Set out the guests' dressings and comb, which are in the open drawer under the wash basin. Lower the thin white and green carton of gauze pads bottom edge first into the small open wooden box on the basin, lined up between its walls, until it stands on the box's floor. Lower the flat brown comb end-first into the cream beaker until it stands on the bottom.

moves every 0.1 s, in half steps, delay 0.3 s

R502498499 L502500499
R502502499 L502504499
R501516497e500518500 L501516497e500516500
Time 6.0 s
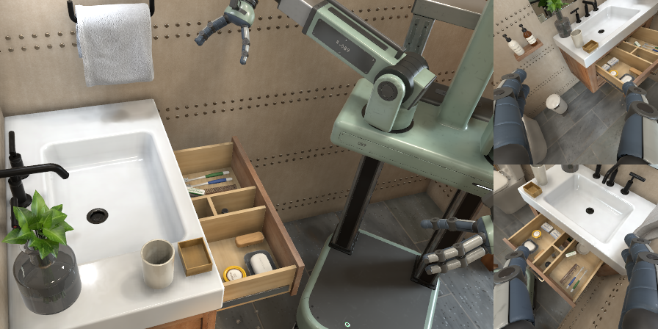C542 R499680567460566437412492548126t500425646i512574647m488574647e543645591 L604675396413548512530531590126t500575645i512426647m488426647e666650411

R499532498e500534500 L501534497e500534500
R499550498e500550500 L499550498e500550500
R502556499e500556500 L500558500e500558500
R502550499e502550499 L500552500e500552500
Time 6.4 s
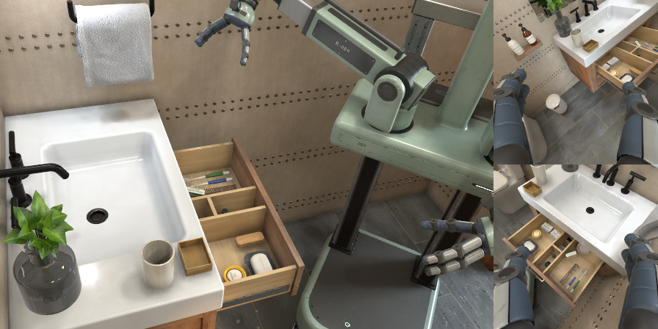C542 R499682567460566437412492548126t500425646i512574647m488574647e543646591 L604677396413548512530531590126t500575645i512426647m488426647e666651411

R502544499e500546500 L502546499e500546500
R501540497e500542500 L501540497e500542500
R501542497e500546500 L501542497e499544498
R501546497e500548500 L501546497e500548500
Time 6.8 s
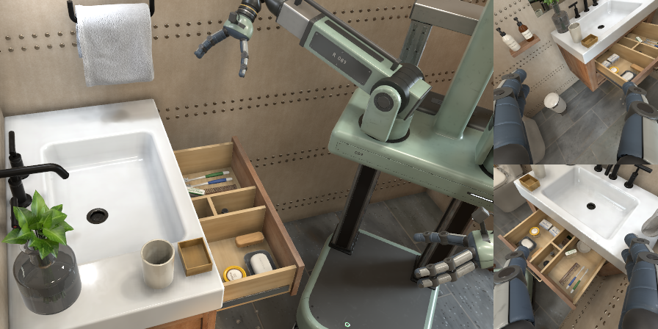C542 R499691567460566437412492548126t500425646i512574647m488574647e543655591 L604687396413548512530531590126t500575645i512426647m488426647e666661411

R500540500e500544500 L502542499e500544500
R500526500 L502528499
hold
hold
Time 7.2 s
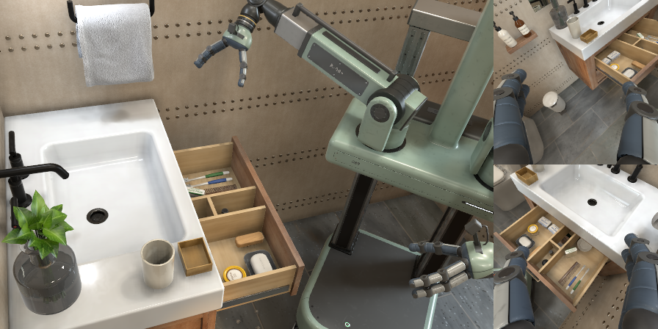C542 R499700567460566437412492548126t500425646i512574647m488574647e543664590 L604695396413548512530531590126t500575645i512426647m488426647e666669411

hold
hold
hold
R498516494502498499500t500511500i500488500m500488500
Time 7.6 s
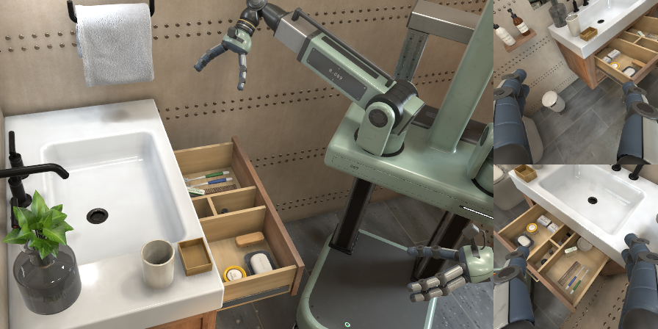C542 R499702567460566437412492548126t500425646i512574647m488574647e543667591 L604697396413548512530531590126t500575645i512426647m488426647e666673411

R494536487502496499500t500512500
R490566480502492496500t500511499i500489499m500489499
R484590475504490495500t500508499i500490499m500490499
R481608472504488495500t500506500i500496500m500496500
R479616468506488494500t500506500i500495500m500495500
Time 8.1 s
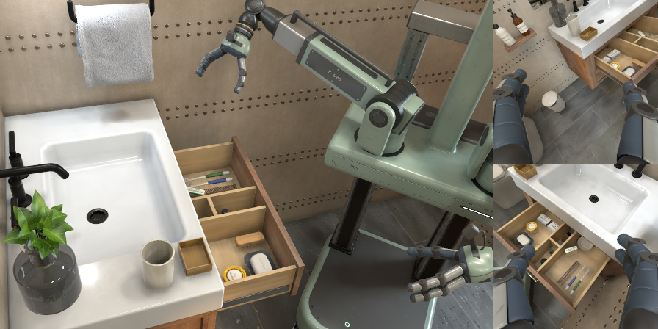C542 R499706566461567437412492546110t500435646i512563647m488563647e542669590 L604697396413548512530531590126t500575645i512426647m488426647e666673411

R481618467506488494500t500501502i500495501m500495501
R480618465506486494500t500499500i500498500m500498500
R480620465506486494500t500501500
R480620465507486496500t500508500i500494500m500494500
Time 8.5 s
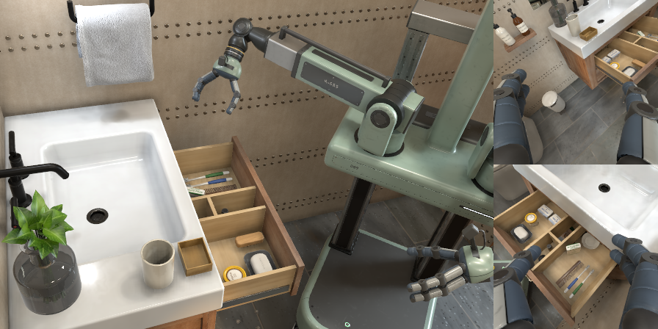C542 R495726561468570436408494539096t500443646i512556647m488556647e536683587 L604697396413548512530531590126t500575645i512426647m488426647e666673411

R481620467507486496500t500502500i500500499m500500499
R481618467507488496500t500507500i500494500m500494500
R479620468506488494500t500498499i500503500m500503500
R479618468506488494500
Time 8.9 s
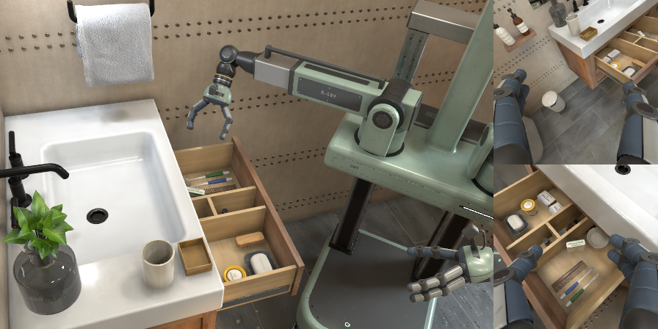C542 R492748555477573435405496531089t500446646i512552647m488552647e529699583 L604697396413548512530531590126t500575645i512426647m488426647e666673411

R481616467504488495500
R484608468505490497500
R489586472
R493562478
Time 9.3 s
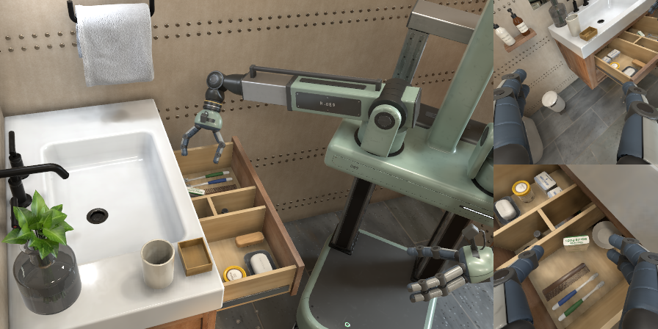C542 R488770549484575436403499523090t500446646i512553647m488553647e520716578 L604697396413548512530531590126t500575645i512426647m488426647e666673411

R497536485
R499518491
R499506496
hold
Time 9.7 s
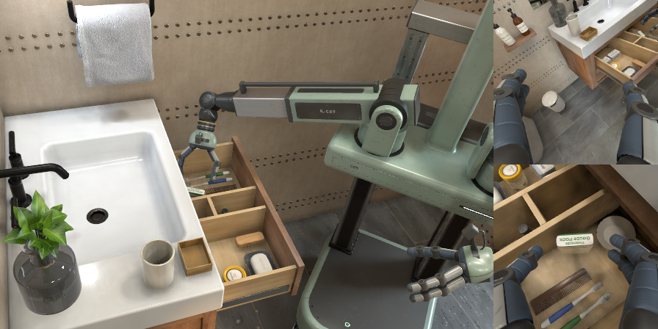C542 R486786545487576437402500519092t500445645i512554647m488554647e515730574 L604697396413548512530531590126t500575645i512426647m488426647e666673411

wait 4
R502496499
hold
hold
hold
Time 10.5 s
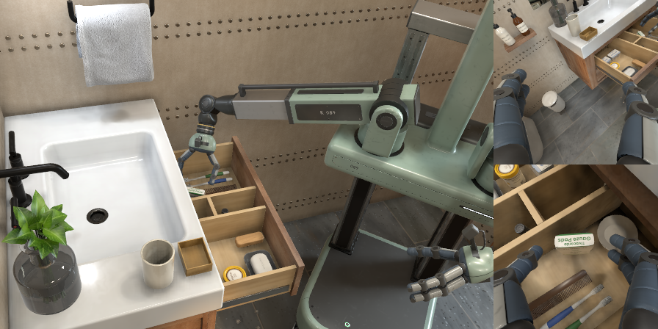C542 R485788544487577437402500520092t500445645i512554647m488554647e515732573 L604697396413548512530531590126t500575645i512426647m488426647e666673411

R499518491t500504500i500496500m500496500
R499538479t500509500
R499556472t500503500i500497500m500497500
R497556471t500508500i500495500m500495500
R499546477t500496500i500499500m500499500
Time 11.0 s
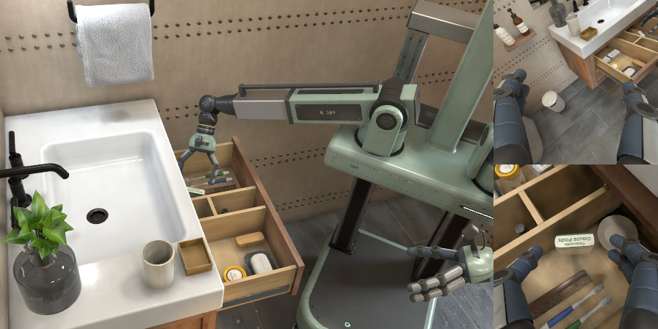C542 R486788544487577437402500520091t500445645i512553647m488553647e515732573 L604697396413548512530531590126t500575645i512426647m488426647e666673411

R499530484t500505500i500494500m500494500
Rt500496500i500502500m500502500
Rt500498500i500502500m500502500
hold
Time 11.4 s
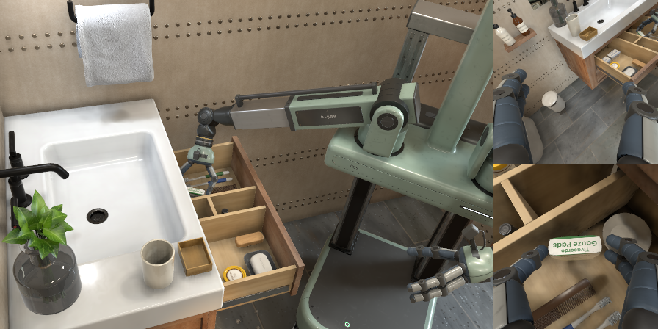C542 R485798539487577437402500520079t500452646i512549647m488549647e514741569 L604697396413548512530531590126t500575645i512426647m488426647e666673411

hold
hold
Rt500506500i500495500m500495500
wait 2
Ri500495500m500495500
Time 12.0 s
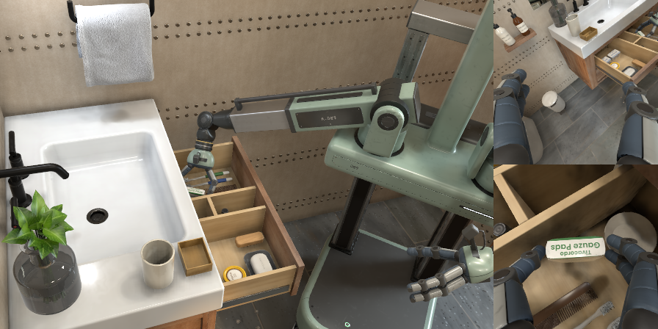C542 R485800538487577437402500520083t500449646i512550647m488550647e514743569 L604697396413548512530531590126t500575645i512426647m488426647e666673411

Ri500495500m500495500
Rt500496500i500495500m500495500
Ri500495500m500495500
Ri500495500m500495500
Ri500495500m500495500
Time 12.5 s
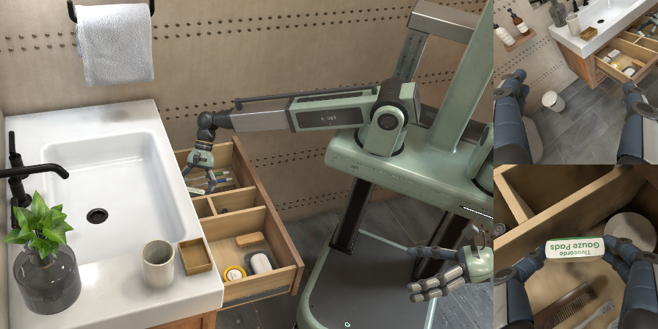C542 R485800538487577437402500520071t500455646i512542647m488542647e514742569 L604697396413548512530531590126t500575645i512426647m488426647e666673411

Ri500495500m500495500
Ri500495500m500499500
Rt500505500i500499500m500499500
Rt500510500i500497499m500497499
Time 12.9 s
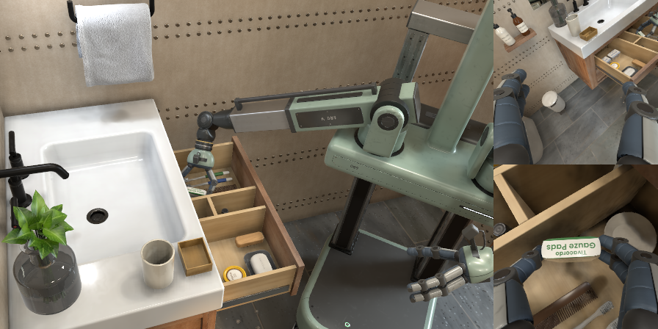C542 R485800538487577437402500520070t500450646i512538647m488538647e514742569 L604697396413548512530531590126t500575645i512426647m488426647e666673411

Rt500513500i500495499m500494499
Rt500510500i500493499m500493499
Rt500510499i500491499m500492499
hold
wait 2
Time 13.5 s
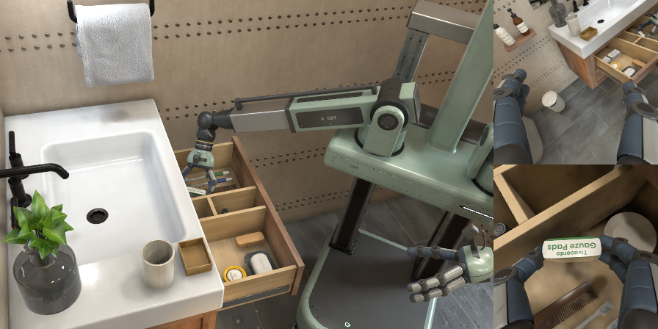C542 R485800538487577437402500520067t500454646i512537647m488538647e514743569 L604697396413548512530531590126t500575645i512426647m488426647e666673411

R500480500
R502458503
R505426511500502500500
R508400516500504500500
R509380518500508500500
R512372514500510500500
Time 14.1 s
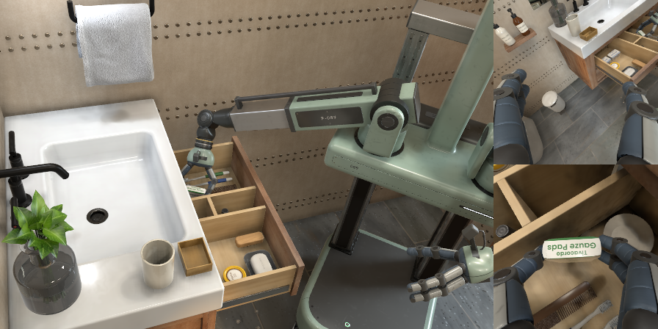C542 R485797538487577437402500520067t500454645i512537647m488537647e514740569 L604697396413548512530531590126t500575645i512426647m488426647e666673411

R513368506500512500500
R513368494500514500500
R508372476500518500500
R507376460499518498500
